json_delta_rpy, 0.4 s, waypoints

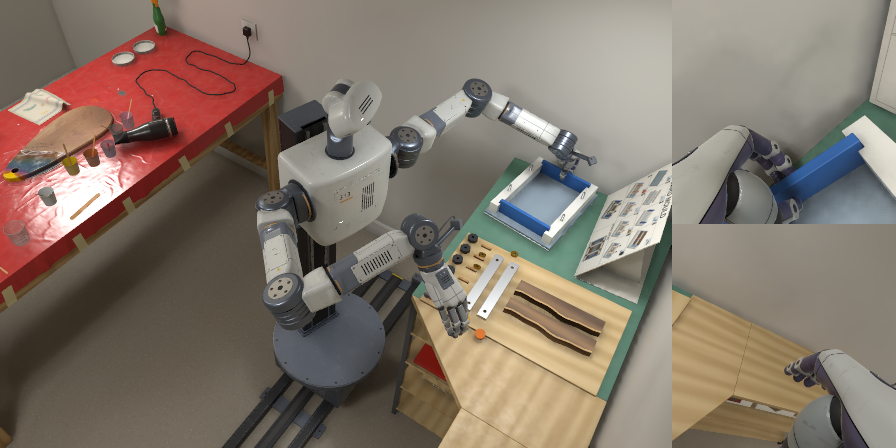R 551 -73 1160, 0 0 -100, 100 0 0, 96, tips 15 -12 123, 21 106 124, 4 106 125, -13 107 122, -28 104 102. L 295 823 904, 1 1 -100, 17 -99 -1, 17, tips 15 -30 124, 24 -62 126, 6 -62 125, -10 -43 56, -22 -42 51. Base. Camera 994 -742 2296, -53 41 -74, 61 80 1

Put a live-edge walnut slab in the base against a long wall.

{"left": {"position": {"x": 10.6, "y": -14.4, "z": 48.2}, "grip": 0.66, "thumb": {"thumb_x": 0.0, "thumb_y": 23.3, "thumb_z": 0.0}, "index": {"index_x": 0.0, "index_y": -23.8, "index_z": 0.1}, "middle": {"middle_x": -0.1, "middle_y": -23.5, "middle_z": 0.0}, "ring": {"ring_x": 0.0, "ring_y": 2.1, "ring_z": 7.7}, "little": {"little_x": 0.4, "little_y": 2.1, "little_z": 6.2}}, "base": {"forward": -0.1, "left": 0.2, "turn_left": 0.0}}
